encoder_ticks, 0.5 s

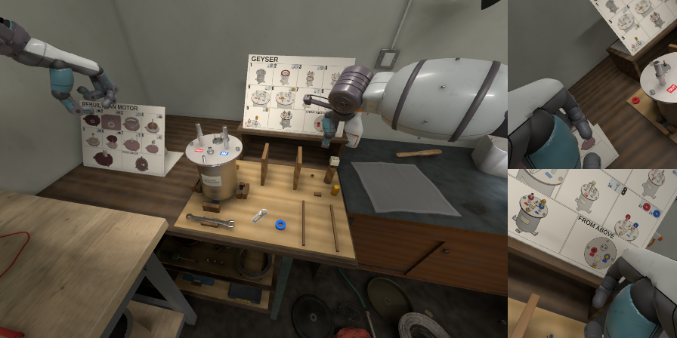R joints 127 37 -100 95 -120 73 -104, 866 -129 205, 0 0 -100, 98 -20 0, 11, tips 24 36 133, 26 80 136, 9 54 93. L joints 150 88 -100 110 91 -74 12, 629 510 372, 0 1 -100, -98 20 0, 11, tips 24 -36 133, 26 -80 135, 9 -54 93. Torso joints 416. Base. Head 11 40. Camera 227 16 578, 76 14 -64, 19 -98 0
3491,2472,912,3124,684,2874,859,11,24,36,133,26,80,136,9,54,93,3755,3044,915,3300,3082,1211,2185,11,24,-36,133,26,-80,135,9,-54,93,416,0,0,2048,2171,2500

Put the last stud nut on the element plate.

3404,2463,873,3108,589,2802,922,11,24,36,133,26,80,136,9,54,92,3755,3045,915,3300,3082,1211,2185,11,24,-36,133,26,-80,135,9,-54,93,416,0,0,2048,2171,2500
